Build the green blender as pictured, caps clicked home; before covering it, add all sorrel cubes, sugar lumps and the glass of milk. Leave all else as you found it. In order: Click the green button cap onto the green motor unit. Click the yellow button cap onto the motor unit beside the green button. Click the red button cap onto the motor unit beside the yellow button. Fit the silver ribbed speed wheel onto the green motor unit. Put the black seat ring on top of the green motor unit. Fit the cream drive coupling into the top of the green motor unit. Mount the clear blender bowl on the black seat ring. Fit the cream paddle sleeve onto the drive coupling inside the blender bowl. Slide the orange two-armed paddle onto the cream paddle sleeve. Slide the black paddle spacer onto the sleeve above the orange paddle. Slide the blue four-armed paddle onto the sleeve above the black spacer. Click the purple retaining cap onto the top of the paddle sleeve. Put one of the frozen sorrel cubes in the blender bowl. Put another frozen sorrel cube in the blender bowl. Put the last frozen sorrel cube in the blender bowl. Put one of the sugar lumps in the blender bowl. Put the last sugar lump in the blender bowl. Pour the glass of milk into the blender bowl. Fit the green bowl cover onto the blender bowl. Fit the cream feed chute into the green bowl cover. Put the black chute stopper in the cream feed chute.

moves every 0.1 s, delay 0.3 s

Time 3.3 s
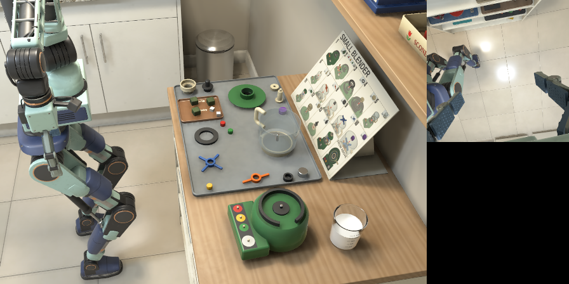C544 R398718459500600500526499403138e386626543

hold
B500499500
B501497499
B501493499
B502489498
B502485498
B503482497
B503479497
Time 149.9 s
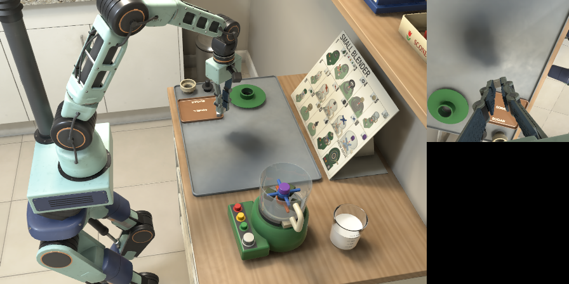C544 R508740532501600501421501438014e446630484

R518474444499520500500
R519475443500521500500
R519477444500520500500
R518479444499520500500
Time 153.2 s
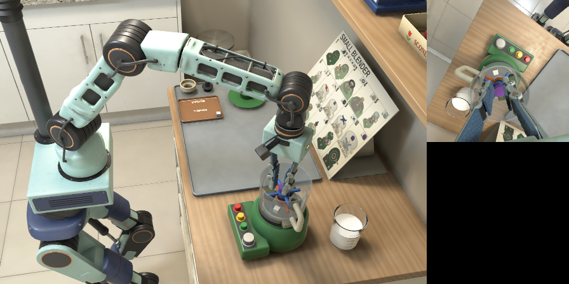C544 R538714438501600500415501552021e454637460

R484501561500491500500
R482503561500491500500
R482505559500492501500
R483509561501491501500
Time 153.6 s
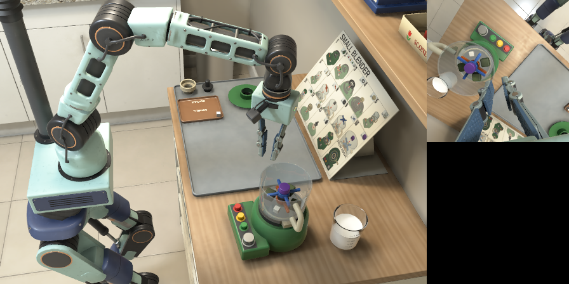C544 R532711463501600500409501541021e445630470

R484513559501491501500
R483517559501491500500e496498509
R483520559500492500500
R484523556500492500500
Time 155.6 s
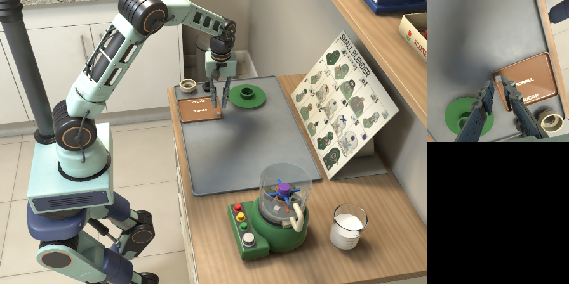C544 R504755558500600500400500494021e457640501

R499511499500512499500
R499515500500510500500
R499516500500506500500
R500515500
R499511500
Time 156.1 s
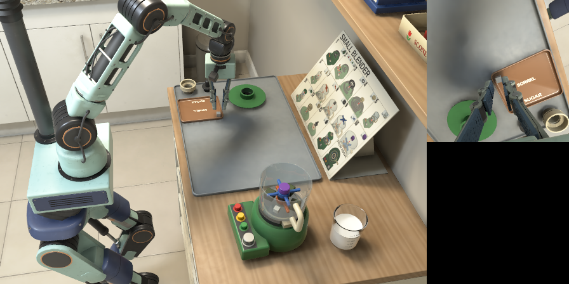C544 R504758558500600500400500505021e457641502

R500506500
hold
hold
R500500500500500500492
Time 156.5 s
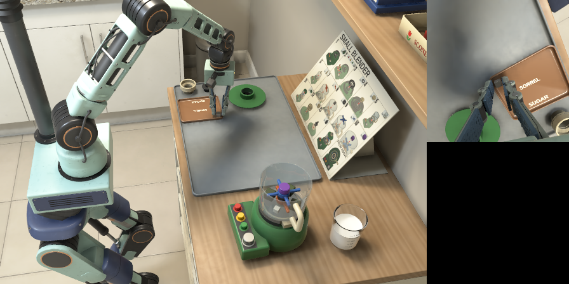C544 R504764558500600500400500508021e459642504

hold
hold
hold
R500500500500500500497
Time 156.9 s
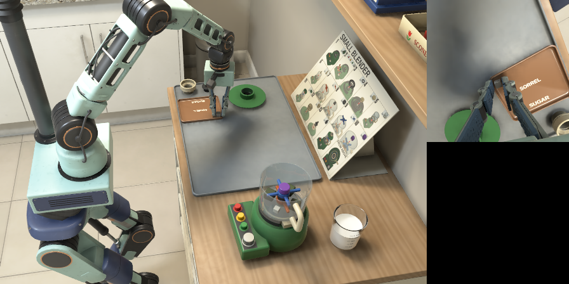C544 R504764558500600500400500508014e459642504

hold
hold
R501490497
R502480492
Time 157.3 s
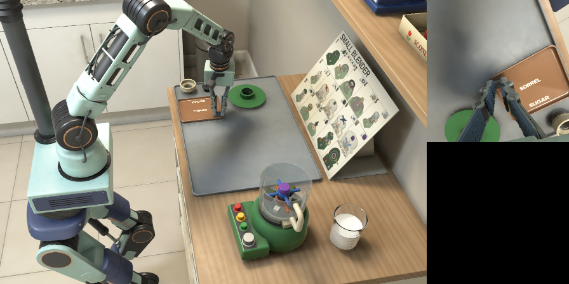C544 R504764558500600500400500508014e459642504

R506471479500502500500
R510467465500505500500e486484474
R513467455500506500500
R515468449500506501500
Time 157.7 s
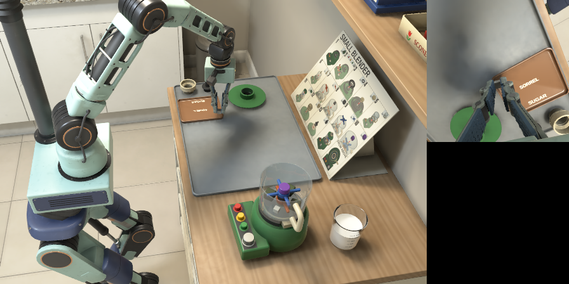C544 R505756553501600500400501510014e455638500

R515470448500506501500
R515471448500506500500
R515471448499506500500
R516470447499506501500
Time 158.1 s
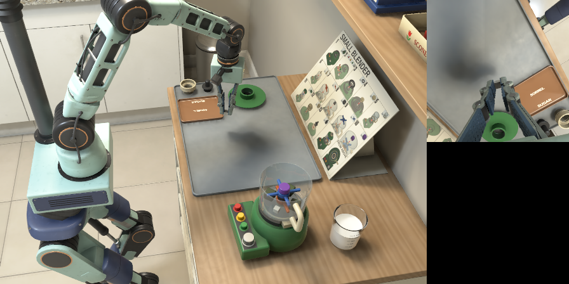C544 R511742532500600501402500519014e447632488

R516472446499505501500
R516474446500506500500
R516475445499506500500
R516477444499506500500
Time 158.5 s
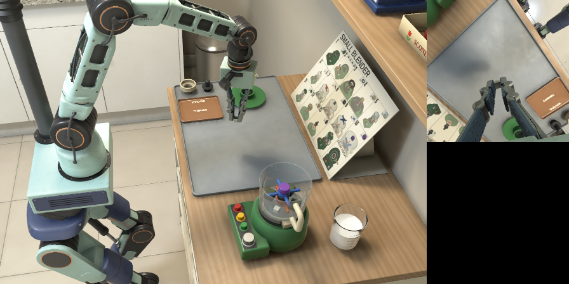C544 R518729509500600500404500527014e441628481

R516479445499506500500
R516480444500506500500
R517482443500507500500e510505482
R517484442499507500500
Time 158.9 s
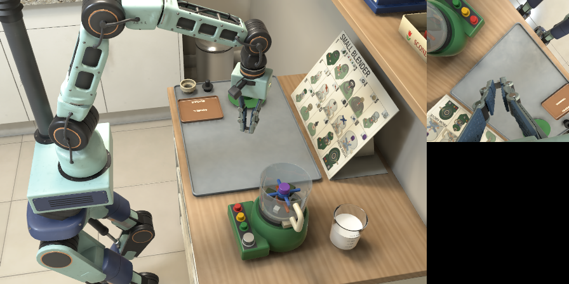C544 R525719485500600500407500536014e440628476

R517485442499506500500
R516486444499506500500
R516488444499507500500
R516491444499507500500
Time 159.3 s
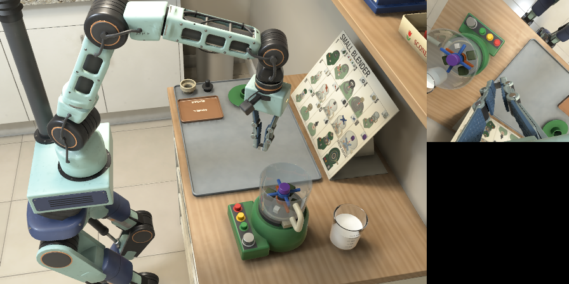C544 R532711459500600500411500545014e446631468

R512505457500505500500
R508519471
R505529485499501499500
R502532494
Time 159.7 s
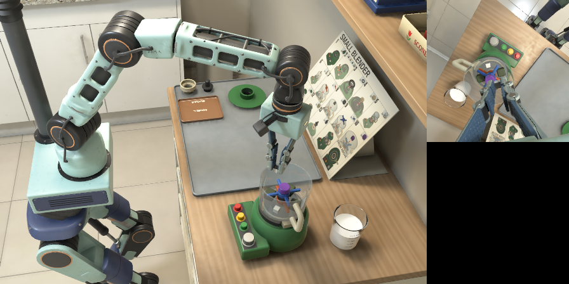C544 R538708437499600501415499553014e454637460

R500529499
R500525500
R500514501
hold
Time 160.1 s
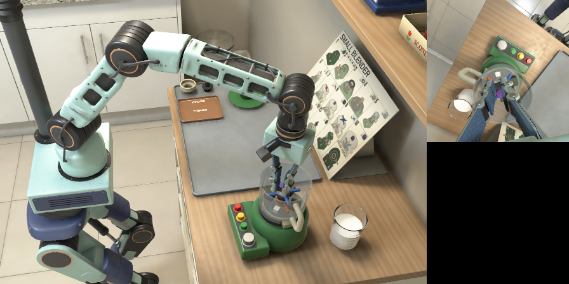C544 R539721432500600500416500554014e457639458

R500499500500500500500
R500500500
R500501500500500500507
hold
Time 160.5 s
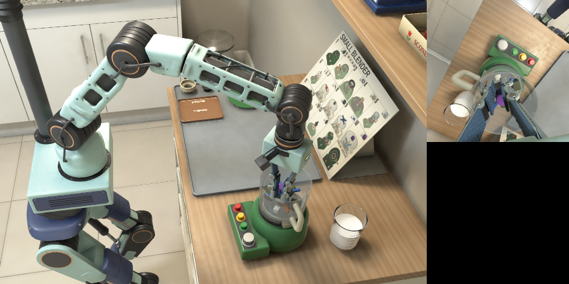C544 R539725432500600500416500554014e457640458

hold
hold
R500498500
R500487500e498500497
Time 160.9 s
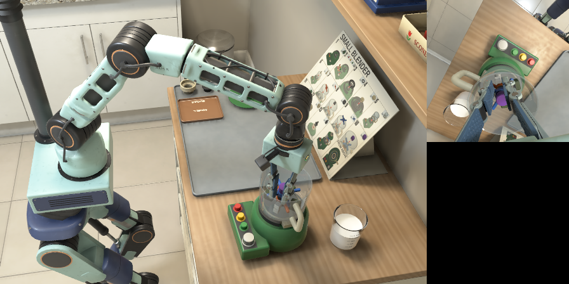C544 R539725432500600500416500554021e457640458

R500473500
R500456500
R501445501
R500443502
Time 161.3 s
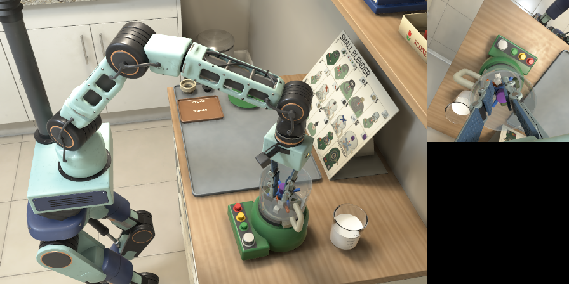C544 R539719432500600500416500554021e456639458

R499449503499500501540
R497466509495496503540
R495485515489491505540
R493502520483487507540
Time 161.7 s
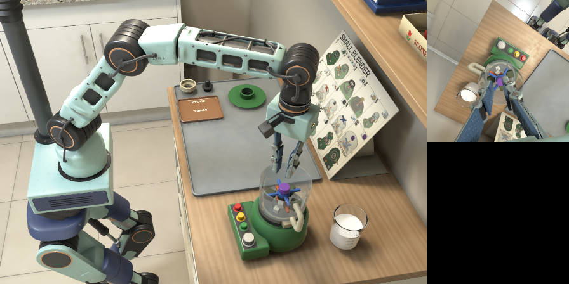C544 R539696433500600499416501554021e456639459

R493512523480485509540
R502519524479484510540
R513522522478484509540
R530524519477484506535
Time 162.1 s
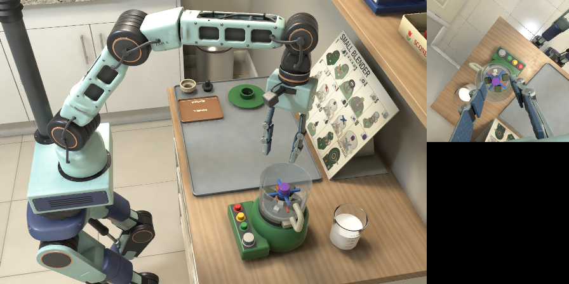C544 R536694441493597476407502538066e455637469

R545523515478484503500e535527524
R555521511480485502500e541538523
R560519507481486501500e543547524
R562519505482487500500e543556525
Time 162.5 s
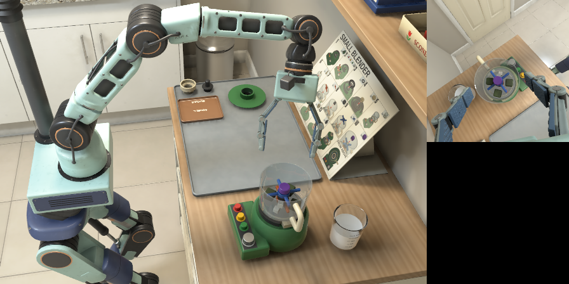C544 R549704450493582443401502514115e466644481

R561520504483488500500e540564523
R549523502486490500500e530560518
R536529501489492499500
R522531500494495499500
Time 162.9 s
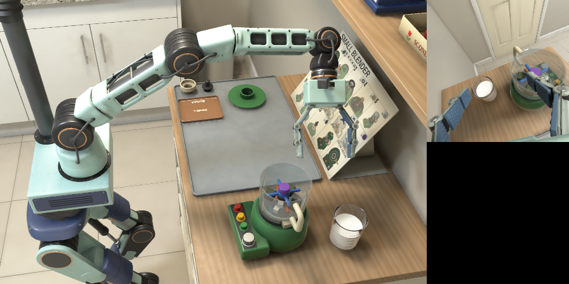C544 R575712452504564423400500495115e485669491

R512535500
R505536499
R501536499
R500536500
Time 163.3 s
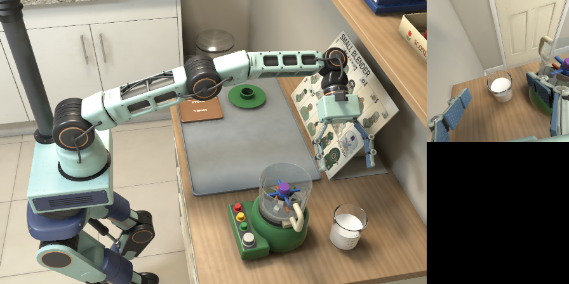C544 R585726453510556418401499488115e492687495

R500535500
R500533500
R500527500
R500516500
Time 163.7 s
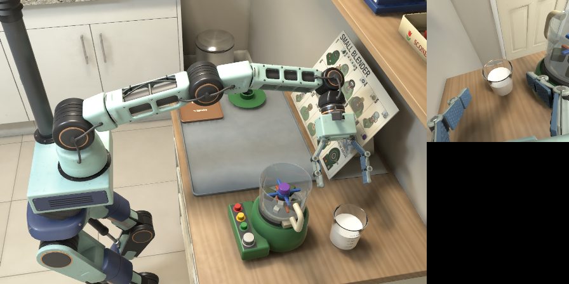C544 R586741453510556418401500488115e493691495

hold
R500500500
hold
R500501499500500500497
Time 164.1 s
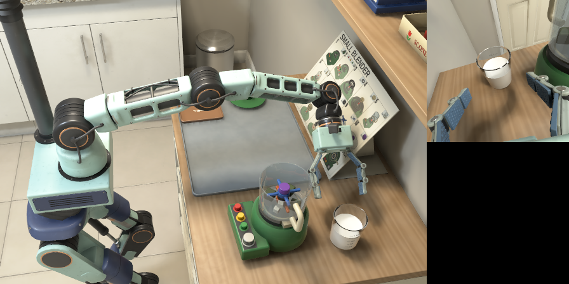C544 R586749453510556418401500487115e494694495

R501505491
R501511482500499500500
R502516474
R503518471
R504520471
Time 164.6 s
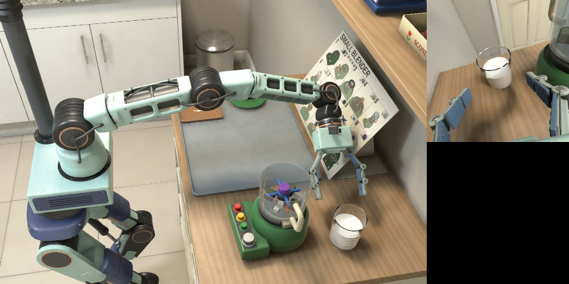C544 R586751450510556418401500487112e494693494

R504518473
R503513481
R502508488
R501504495
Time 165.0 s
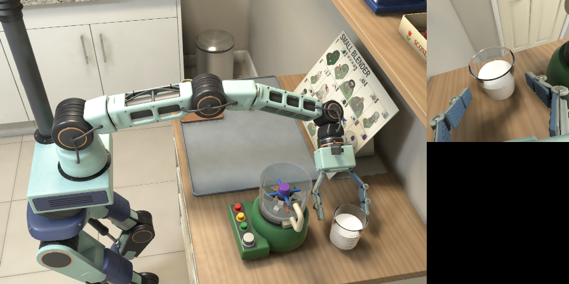C544 R587759438511556418401500487112e495698488

R500501498
hold
R500500500499500499460
R500500500500500499460
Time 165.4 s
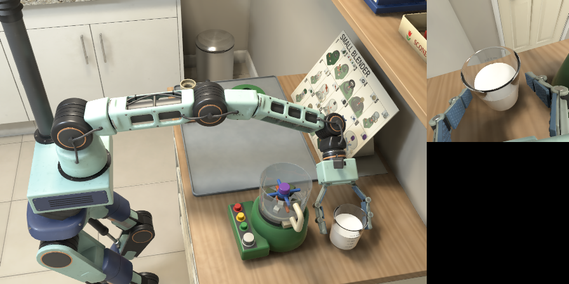C544 R588762433511556418401500487112e496699486

R500500501500500500460
R500500500500500500460
R500501500500500500460
R500499500500500500460
